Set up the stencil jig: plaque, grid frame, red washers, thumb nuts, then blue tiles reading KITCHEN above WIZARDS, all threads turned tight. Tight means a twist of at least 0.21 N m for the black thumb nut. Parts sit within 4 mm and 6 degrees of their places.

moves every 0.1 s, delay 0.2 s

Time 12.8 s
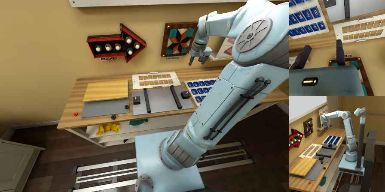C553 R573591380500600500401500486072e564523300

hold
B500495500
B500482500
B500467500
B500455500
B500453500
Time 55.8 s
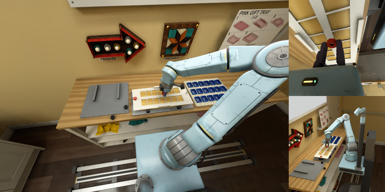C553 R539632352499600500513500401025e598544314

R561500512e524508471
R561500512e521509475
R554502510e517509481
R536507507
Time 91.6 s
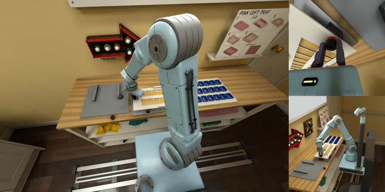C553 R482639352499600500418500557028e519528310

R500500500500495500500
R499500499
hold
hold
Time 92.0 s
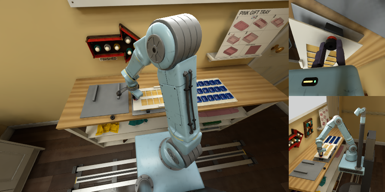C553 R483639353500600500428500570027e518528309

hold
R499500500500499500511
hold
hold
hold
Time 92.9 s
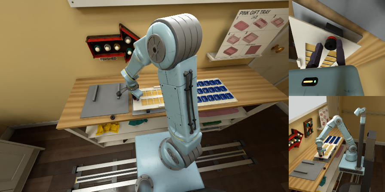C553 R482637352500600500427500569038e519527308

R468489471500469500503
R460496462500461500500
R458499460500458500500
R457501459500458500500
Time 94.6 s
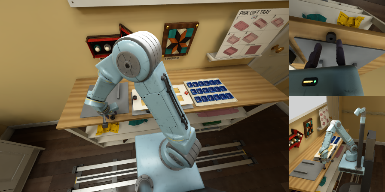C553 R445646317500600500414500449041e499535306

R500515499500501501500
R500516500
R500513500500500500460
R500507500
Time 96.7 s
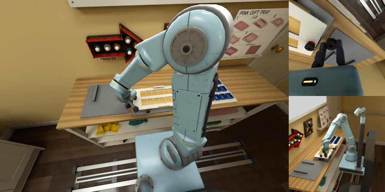C553 R482631329499600500452499412028e531521297

R558500519500475500500
R557500519500475500500
R557500518500475500500
R558500518501475499500
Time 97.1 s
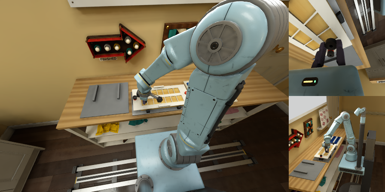C553 R508632337499600499487499401028e541519294

R560500519501474499500
R560500519500474500500
R560500519500474500500
R562500520500474500500
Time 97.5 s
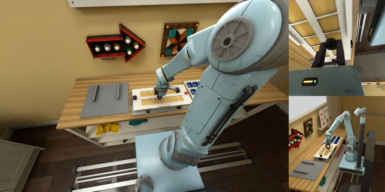C553 R530632344500600500519500402028e546519293

R561500519500474500500
R560500519500474499500
R559500519500474499500
R556500518500476500500
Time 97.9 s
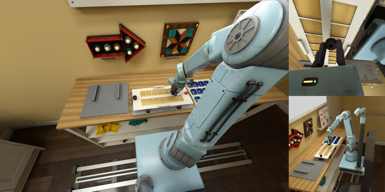C553 R560632354499600500558500419028e560522299

R541504513500482500500
R524509508500489500500
R510508504
hold
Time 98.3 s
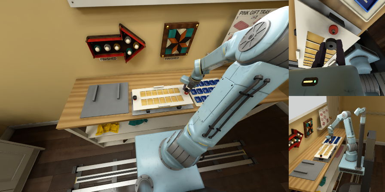C553 R579632360500600499579500439028e569525302

hold
R499500500
hold
R500502500501500499500
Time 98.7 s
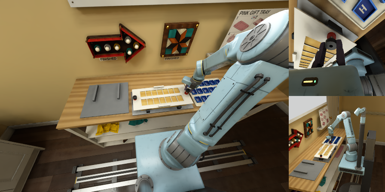C553 R582634361500600499581500442028e572526304

R499503500
R499504500
R499506500
R500506500
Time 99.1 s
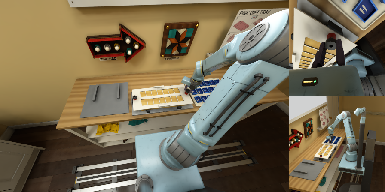C553 R582635361501600500581500442028e572526304

R500505500
R500503500
hold
hold
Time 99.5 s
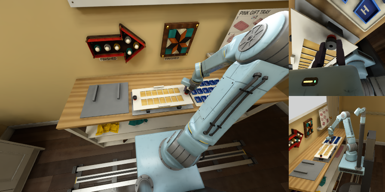C553 R582637361501600500581500442027e573527306

R498501498500523500500
R495501497500546499500
R494501497500556499500
R493501498500557500500
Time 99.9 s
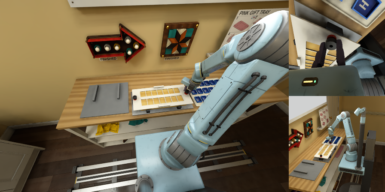C553 R582637361501600500566500425027e572527306

R493501500500557500500
R493501501500557499500
R493501502500557499500
R494501504500558500500
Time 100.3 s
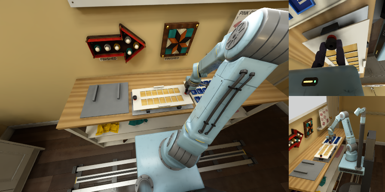C553 R579637360501600500479500402027e563525308

R495501505500558500500
R496501506500556500500
R497501507500558500500
R498501507500559500500
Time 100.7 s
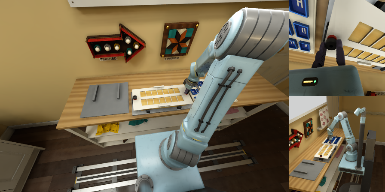C553 R576637362500600499413500451027e558526311

R500501508500559500500
R502501507500559500500
R503501507500560500500
R504501506500559500500
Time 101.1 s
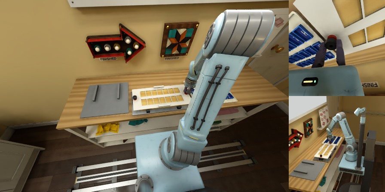C553 R576637365499600499407500537027e553527315

R505501505500560499500
R506501503500560499500
R507501502500560500500
R507501500500558500500
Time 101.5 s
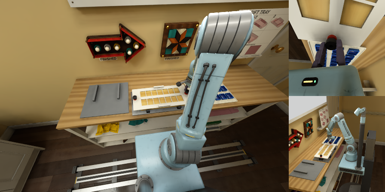C553 R578638367499600500470500595027e547529318

R507501499500560499500
R506501497500559500500
R505501496500560500500
R504501495500560500500
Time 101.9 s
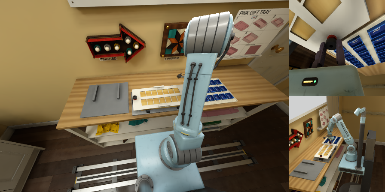C553 R581638366499600501554500584027e541531322

R503501494500560500500
R501501493500559499500
R500500495500546500511
R500500497500523500500
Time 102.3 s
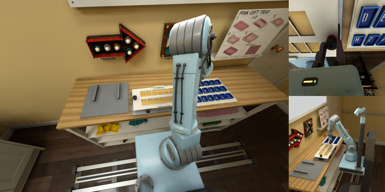C553 R583638364500600501598500522027e535533325

hold
hold
R500501502500486500500
R501501505500463500500
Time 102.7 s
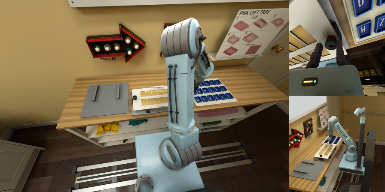C553 R583638363500600501600500491038e529535328

R501500508500447500500
R499500508500442500500
R496500507500441500500
R494500506500440500500
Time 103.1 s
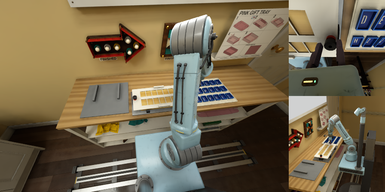C553 R583638366500600501583500555038e538532325

R493500504500441500500
R492500503500441500500
R491500501500441500500
R492500499500441500500
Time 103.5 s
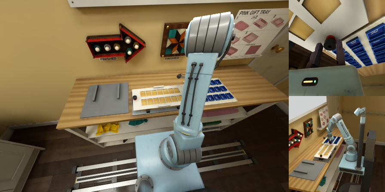C553 R580638367499600501519499598038e544530322

R493500497499442500500
R493500495499442500500
R494500494500442500500
R495500493500440500500
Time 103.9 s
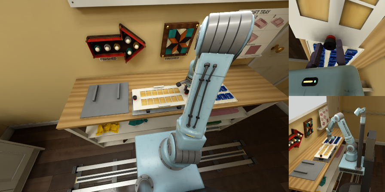C553 R577638367499600499437500578038e549528318

R497500493500442500500
R499500492500442501500
R501500491500441501500
R503500492500443500500
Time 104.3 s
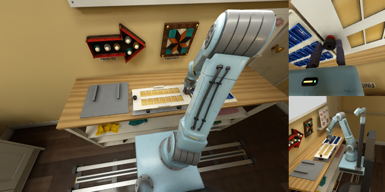C553 R575638363500600499401499488038e556526313

R504500493500443500500
R505500494500443500500
R506500495500445500500
R507500496500446500500
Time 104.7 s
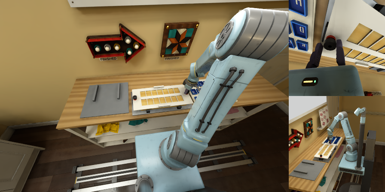C553 R577638360501600499443500418038e561526309

R508500498500446500500
R508500500500444501500
R508500502500444501500
R508500504500445500500
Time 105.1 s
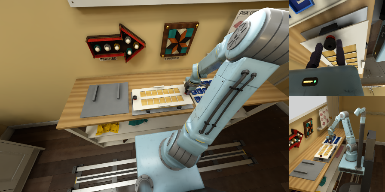C553 R580638359501600500523500403038e567526306

R506500505500447500462
R503500504500465500500
R500500502
R498500501
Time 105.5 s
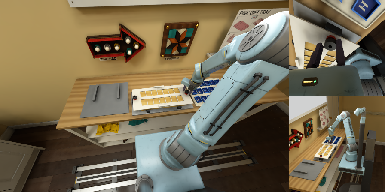C553 R582638361501600501579500439034e573527305

hold
hold
hold
hold
R497500498500523500500
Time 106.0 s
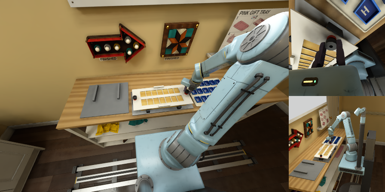C553 R582638361501600501581500442028e573527305

R495500497500546500500
R494500497500555500500
R493500498500555500500
R493500500500556500500
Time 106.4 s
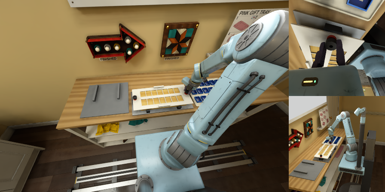C553 R581638360501600500550500413027e571527306

R493500501500556500500
R493500503500556500500
R494500504500556500500
R495500505500556500500
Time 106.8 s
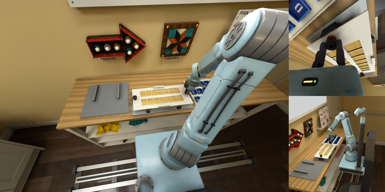C553 R578638360501600499469500405027e564526308

R496500506500558500500
R497500507500559500500
R498500507500558500500
R500500508500559499500
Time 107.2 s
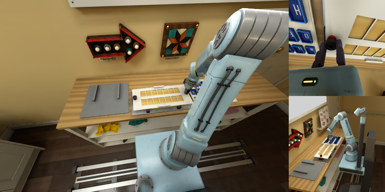C553 R576638362500600499405499470027e558526312

R501500507500557500500
R503500507500558500500
R504500506500559500500
R505500505500558500500
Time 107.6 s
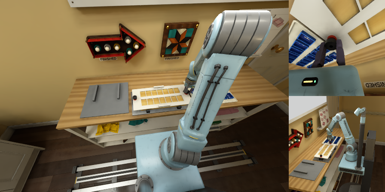C553 R577638365499600499416499554027e552527316

R506500504500559500500
R507500502500559500500
R507500501500558500500
R507500499500559500500
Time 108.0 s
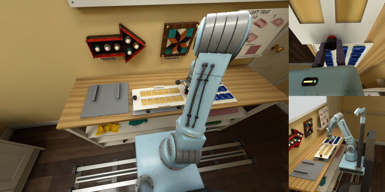C553 R579638367499600500476499597027e549529318

R506500498500558500500
R505500496500558500500
R504500495500558500511
R503500496500544500500
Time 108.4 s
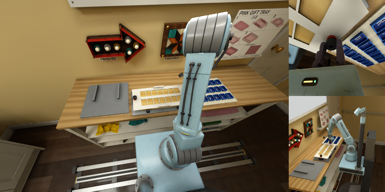C553 R582638366499600501559500580027e542531322

R501500498500519500500
hold
hold
R499500502499484500500
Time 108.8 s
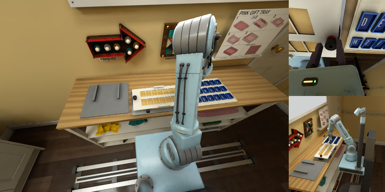C553 R583638365500600502591499541038e537532324

R498500505499461500500
R497500507500446500500
R495500506500441500500
R493500504500441500500
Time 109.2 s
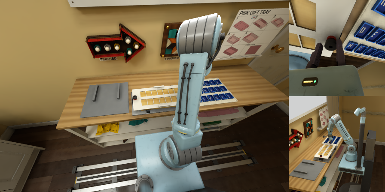C553 R582638367499600501562500579038e541531323

R492500502500442500500
R492500500500442500500
R492500498500442500500
R492500496500441500500
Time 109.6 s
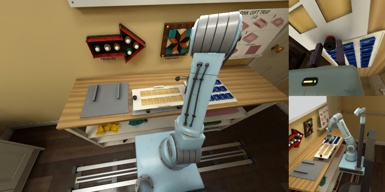C553 R579638368499600500490500600038e546530320

R493500495500441500500
R495500494500442500500
R496500493499442500500
R498500492499442500500
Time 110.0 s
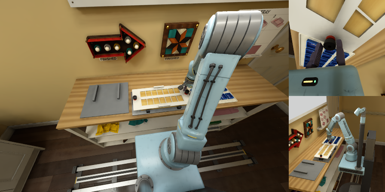C553 R576638366499600500411500546038e553527315

R499500492500442500500
R502500491500442501500
R503500492500443500500
R505500493500442500500
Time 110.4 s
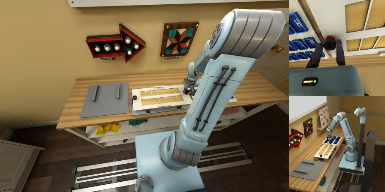C553 R575638362500600499407500462038e558526311

R506500494500443500500
R507500496500444501500
R507500498500446501500
R508500499500445500500
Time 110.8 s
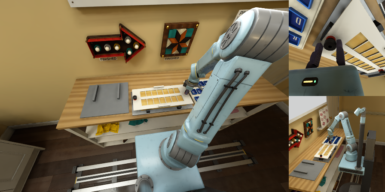C553 R577638360501600499458500409038e562526309

R508500500500444500500
R507500502500445500500
R507500504500444500500
R505500504500452500462
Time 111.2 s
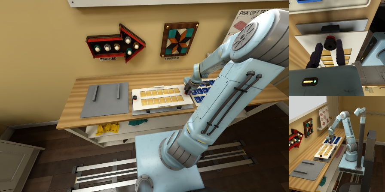C553 R581638360501600500539500408038e569526306

R502500504500471501500
R499500502
R499500501
hold
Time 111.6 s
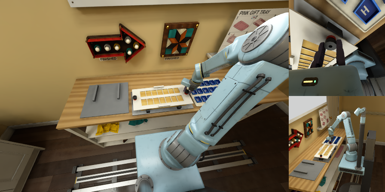C553 R582638361501600501582500443029e575527305

hold
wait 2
R497500499500523500500
R495500497500546500500
R494500498500556500500
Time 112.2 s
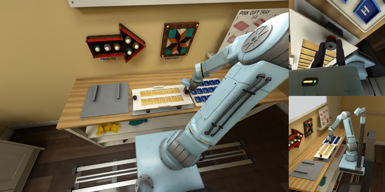C553 R582638361501600501574500433029e573527305

R493500499500556500500
R493500501500557500500
R493500502500557500500
R494500503500557499500
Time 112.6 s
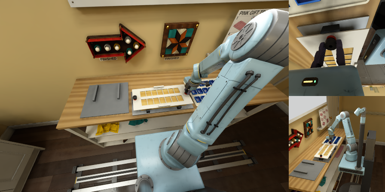C553 R580638360501600500511500401029e568526307

R494500504500556500500
R495500506500558500500
R496500506500559500500
R498500507500559500500
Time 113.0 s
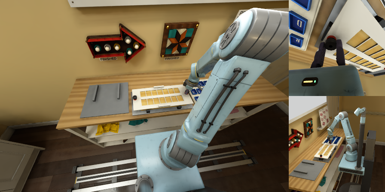C553 R577638361500600499434500425029e562526309

R499500507500558500500
R501500507500559500500
R502500507500559500500
R504500506500559500500
